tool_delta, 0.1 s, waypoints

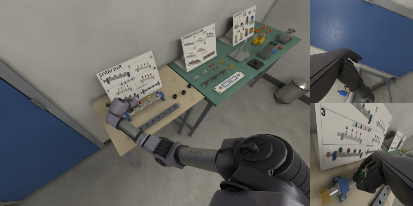R -161 717 439, 0 100 0, 32 0 95, 17, tips 10 25 124, 22 68 126, 5 46 63, -12 43 56, -28 40 51. L -500 726 -164, -66 72 -18, 66 45 -61, 96, tips 15 12 123, 26 -105 124, 5 -106 125, -16 -106 122, -40 -102 103. Base. Head -53 56. Camera 1655, 0 83 56, 100 0 0

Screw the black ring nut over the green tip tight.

R500500500500500500508t503493500i501507500m500499505r500498505l500499504 B500500500
